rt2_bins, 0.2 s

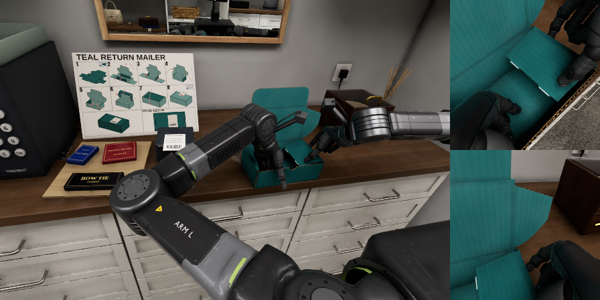R 503 -60 72, 24 40 -88, 81 -59 -5, 52, tips 16 0 124, 15 92 125, 7 44 74, -10 40 66, -21 39 60. L 443 55 33, -44 -29 -85, -88 33 34, 67, tips 15 7 124, 15 -106 123, 6 -43 74, -10 -40 66, -22 -39 60. Base. Camera -15 356 485, 79 -21 -58, -22 -97 6

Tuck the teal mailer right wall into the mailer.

0 128 128 128 128 128 128 121 128 129 128 128 128 128 128 128 128 128 128 128 128 128 128 128 128 128 128 128 128 71 128 128 128 128 128 128 128 128 128 128 128 128 128 128 128 128 128 128
